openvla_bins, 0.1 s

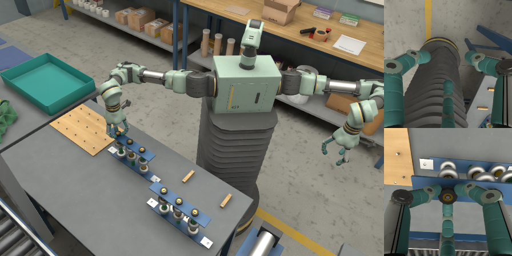R -338 22 1328, -5 71 71, 47 64 -61, 24, tips 0 -20 146, 17 9 146, -18 10 146. L 592 113 1204, -5 71 70, 0 70 -71, 60, tips 0 37 146, 33 -19 146, -33 -19 147. Base. Camera 1136, 5 -71 -70

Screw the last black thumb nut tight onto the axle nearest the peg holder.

128 128 127 126 158 158 16 128 124 130 132 130 130 124 130 130 128 128 128 128 128 128 107 128 128 128 128 128 128 128 128 128 128 128 128
